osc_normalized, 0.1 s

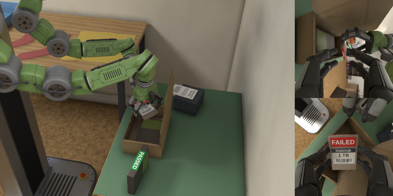R 535 14 136, -3 18 -98, 70 70 11, 64, tips 18 -40 146, 18 39 146, -18 39 147, -18 -40 146. L 487 103 156, 42 -86 -29, -6 -34 94, 30, tips 18 23 146, 18 -23 146, -18 -24 146, -18 24 146. Base. Camera 734 -949 978, -15 77 -63, 98 20 1

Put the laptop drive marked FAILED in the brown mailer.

[0.015, -0.016, -0.018, -0.041, -0.050, 0.157, 0.23, 0.000, 0.000, 0.000, 0.000, 0.000, 0.000, 0.000, 0.000, 0.000, 0.000, 0.000, 0.000, -0.004, 0.022, 0.006, 0.092, -0.139, -0.086, 0.50, 0.000, 0.000, 0.000, 0.000, 0.000, 0.000, 0.000, 0.000, 0.000, 0.000, 0.000, 0.000, 0.000, 0.000, 0.000]
